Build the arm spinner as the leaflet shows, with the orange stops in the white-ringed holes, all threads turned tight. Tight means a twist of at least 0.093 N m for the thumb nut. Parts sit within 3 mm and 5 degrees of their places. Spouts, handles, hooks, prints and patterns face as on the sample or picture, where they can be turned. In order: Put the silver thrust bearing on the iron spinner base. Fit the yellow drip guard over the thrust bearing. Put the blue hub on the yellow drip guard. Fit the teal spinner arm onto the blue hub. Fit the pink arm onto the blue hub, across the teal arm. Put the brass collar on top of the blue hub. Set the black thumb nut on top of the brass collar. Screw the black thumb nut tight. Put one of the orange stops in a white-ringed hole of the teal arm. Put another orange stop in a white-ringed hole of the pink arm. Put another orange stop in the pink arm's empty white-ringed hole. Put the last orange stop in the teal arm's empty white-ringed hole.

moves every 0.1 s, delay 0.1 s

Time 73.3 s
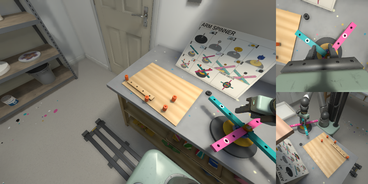C552 R605594298514593534592500462042e580534190

R498504533493485502500
R498504533494485502505e516495543
R499504533493485501500e517498543
R499504533493485500500e517501545
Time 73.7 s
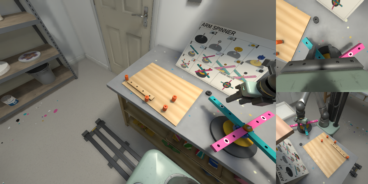C552 R605596313504597526599501484047e587531209

R499505533493485500500e519505544
R499506532493484500500
R499508532493484499500
R499511532493485498500
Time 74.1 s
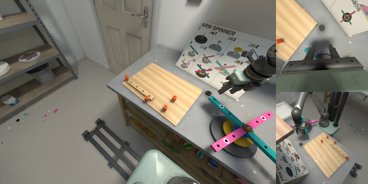C552 R605598328498599515600501508047e596533229

R499516529493485498500
R499520525494486498500
R500521517495489498500
R500518509497493498500
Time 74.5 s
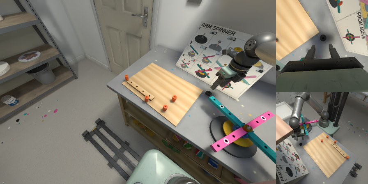C552 R604605340498600503595501531047e604541248

R500511503499496499500
R500503500500499500500
hold
hold
